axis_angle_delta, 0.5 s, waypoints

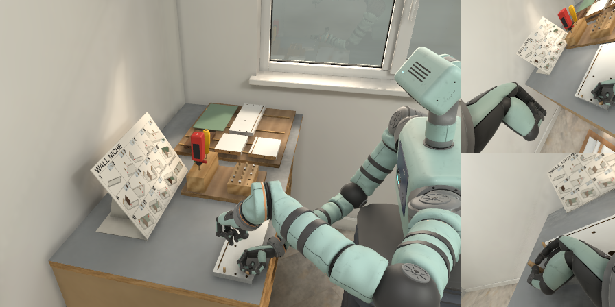R 489 185 32, 11 97 -22, 99 -13 -4, 0, tips 15 30 91, 16 46 91, 5 37 57. L 503 298 264, 0 0 -100, -94 34 0, 0, tips 18 -37 68, 14 -41 105, 5 -36 62. Base. Camera 329 927 912, 22 -82 -52, -97 -25 -2

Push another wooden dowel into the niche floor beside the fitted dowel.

right position: 0.1 -0.4 -0.1; rotation: -0.62 -0.45 0.64 0.5; gripper: 0.0; thumb: 0.1 0.3 -0.1; index: 0.1 -0.3 -0.2; middle: 0.0 -0.1 -0.1
left position: 0.0 0.0 0.1; thumb: 0.0 -0.1 0.0; index: 0.0 0.0 0.1; middle: 0.0 0.0 0.1
base: 0.0 0.0 0.0
